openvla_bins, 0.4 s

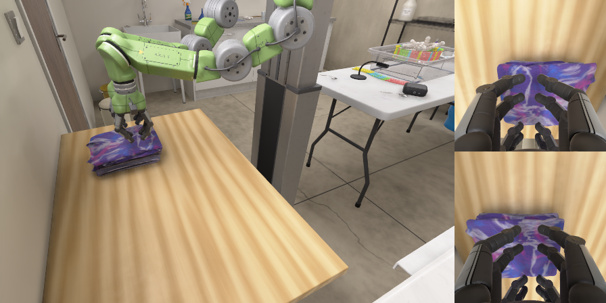R -346 -112 883, -1 83 56, 89 -24 38, 26, tips 19 -22 147, 18 20 147, -18 20 147, -18 -20 147. L -292 -52 797, -1 82 57, -89 25 -38, 18, tips 19 18 145, 18 -16 145, -18 -17 144, -18 16 144. Base. Camera 518, 1 -82 -57

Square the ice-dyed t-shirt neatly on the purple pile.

136 133 134 128 128 128 0 128 140 124 128 112 121 128 111 121 128 145 121 134 131 138 128 128 128 8 128 127 129 128 129 129 128 128 129 128 127 129 128 128 128
